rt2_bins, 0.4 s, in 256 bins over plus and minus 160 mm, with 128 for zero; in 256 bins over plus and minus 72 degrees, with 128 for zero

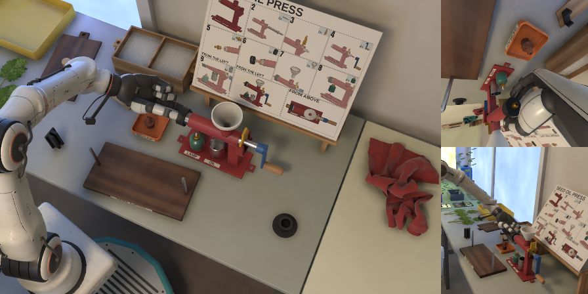R 596 -12 156, 24 -97 0, 55 14 -82, 60, tips 21 26 177, 34 107 178, 8 108 178, -14 59 84, -31 58 75. Base. Camera 127 -539 1307, 36 29 -89, 62 -78 0

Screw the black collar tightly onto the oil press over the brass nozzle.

0 128 128 128 114 182 125 141 128 128 128 128 128 128 129 127 128 128 127 135 128 127 130 128 128 128
